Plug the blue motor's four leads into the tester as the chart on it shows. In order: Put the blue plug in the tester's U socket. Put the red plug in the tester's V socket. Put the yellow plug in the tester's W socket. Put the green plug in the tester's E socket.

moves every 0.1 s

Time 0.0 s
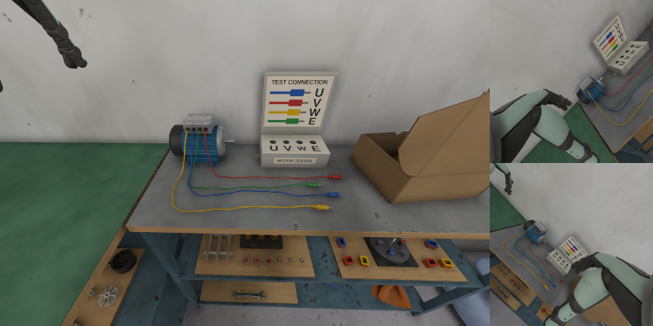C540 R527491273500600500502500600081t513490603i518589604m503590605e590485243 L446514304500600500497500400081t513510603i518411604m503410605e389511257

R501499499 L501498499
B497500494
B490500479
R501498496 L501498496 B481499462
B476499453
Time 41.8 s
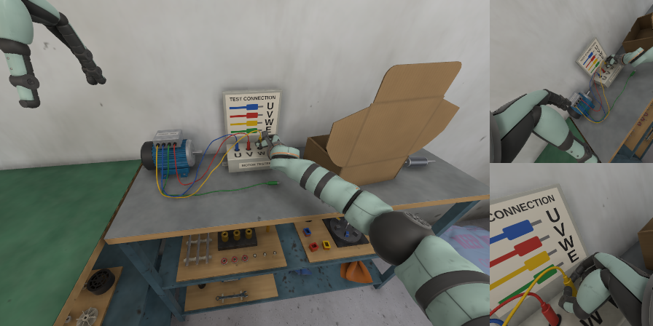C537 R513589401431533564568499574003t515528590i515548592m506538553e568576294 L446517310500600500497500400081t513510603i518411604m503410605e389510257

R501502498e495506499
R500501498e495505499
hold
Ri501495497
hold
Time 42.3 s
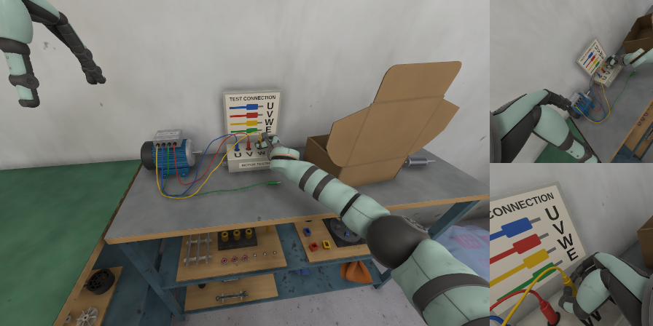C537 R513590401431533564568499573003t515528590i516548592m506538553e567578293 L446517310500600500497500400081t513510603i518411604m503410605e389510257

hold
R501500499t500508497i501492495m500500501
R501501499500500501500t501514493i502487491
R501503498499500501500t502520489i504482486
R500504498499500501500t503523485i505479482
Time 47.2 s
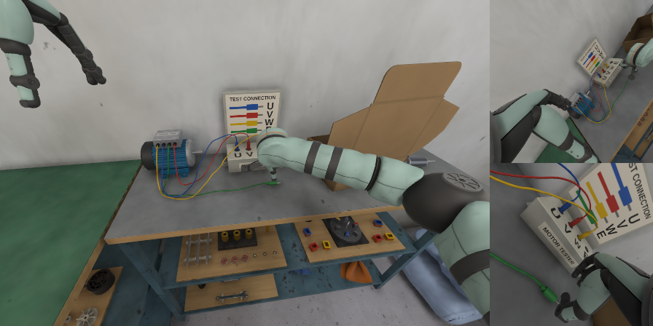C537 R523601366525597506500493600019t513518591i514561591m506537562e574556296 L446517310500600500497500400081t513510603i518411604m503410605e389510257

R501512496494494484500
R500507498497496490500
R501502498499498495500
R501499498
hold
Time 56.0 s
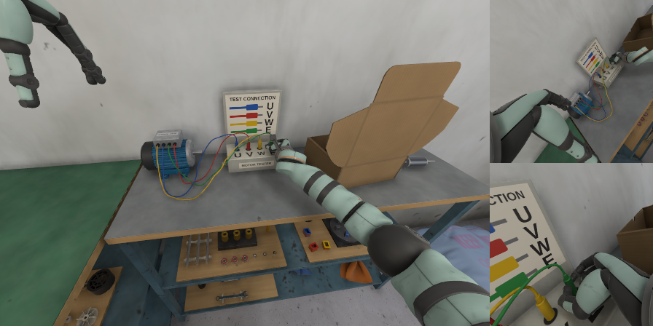C537 R524594403439535572576499565004t516528589i515550593m506538553e568583292 L446517310500600500497500400081t513510603i518411604m503410605e388510257

Rt500498499i500502499
R501498498t499492501i499509499m500499503
R503497496t498485501i498516498m500500505
R505494493t496483502i497518499
R506492489t497486504i498515503m499500505
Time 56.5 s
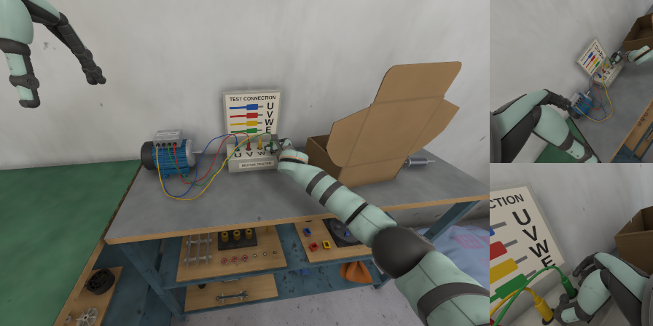C537 R525592401440535572576499565027t513513591i513566591m506538558e570584291 L446517310500600500497500400081t513510603i518411604m503410605e389510256

R504489485t499492503
R502487479t500496502m500499503
R498483473m500499502
R494481468m500499502e514507493
R493478464e514506493
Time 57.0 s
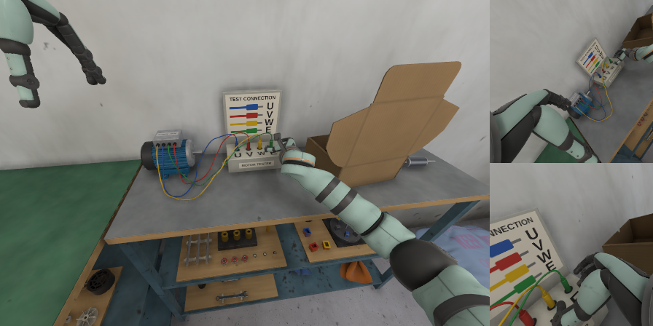C537 R524584388440535572576499565035t513507593i512572594m505536562e579588287 L446517310500600500497500400081t513510603i518411604m503410605e388510257

R496476462e511508492
R498476464e504515491
R501478468e500514492
R502482475
R501487483
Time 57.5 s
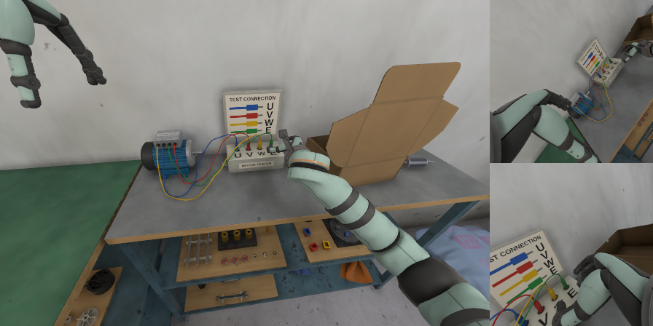C537 R524574372440535572576499565035t513507593i512572594m505536562e582594283 L446517310500600500497500400081t513510603i518411604m503410605e388511257

R501493490
hold
R500498499
R500498499
hold
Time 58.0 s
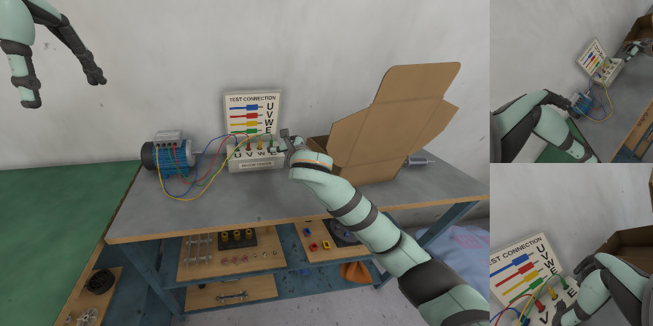C537 R524573370439535572576499565035t513507593i512572594m505536562e582595283 L446517310500600500497500400081t513510603i518411604m503410605e388511257

hold
hold
hold
hold
hold
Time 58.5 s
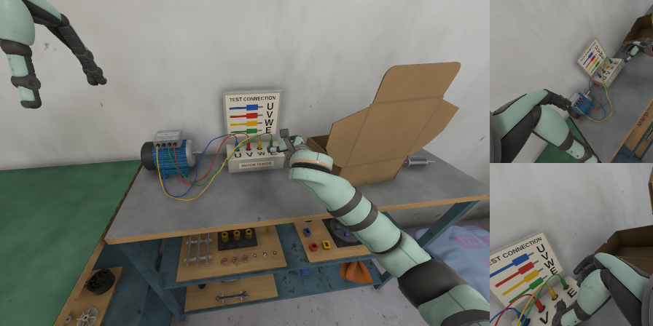C537 R524573370439535572576499565035t513507593i512572594m505536562e582595283 L446517310500600500497500400081t513510603i518411604m503410605e388511257

done
